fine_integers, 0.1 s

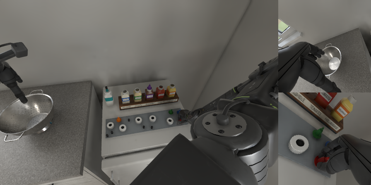R 233 -501 27, 0 0 -100, 75 -66 0, 10, tips 13 28 105, 20 50 106, 5 52 105, -8 34 54, -18 33 49. L 510 32 447, 0 0 -100, -100 0 0, 81, tips 13 10 103, 18 -89 104, 3 -90 105, -11 -90 102, -24 -88 86. Base. Head -42 47. Camera 112 -55 692, 51 -45 -73, -67 -75 0
23281,-50093,2657,-28596,-12897,-8,990,1273,2845,10460,1976,4991,10556,542,5199,10521,-836,3413,5437,-1778,3289,4934,50997,3152,44749,22223,-22198,-38,8060,1266,1033,10331,1773,-8901,10426,333,-8951,10525,-1054,-9011,10210,-2366,-8786,8575,0,0,0,-7278,8194

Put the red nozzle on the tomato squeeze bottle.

23699,-50211,3629,-28597,-12898,-8,0,1371,4046,10059,1882,4336,10351,493,4651,10325,-837,3411,5195,-1692,3290,4737,51003,3138,44746,22220,-22195,-51,8060,1266,1033,10331,1773,-8901,10426,333,-8951,10525,-1054,-9011,10210,-2366,-8786,8575,-22,1,0,-7263,8176
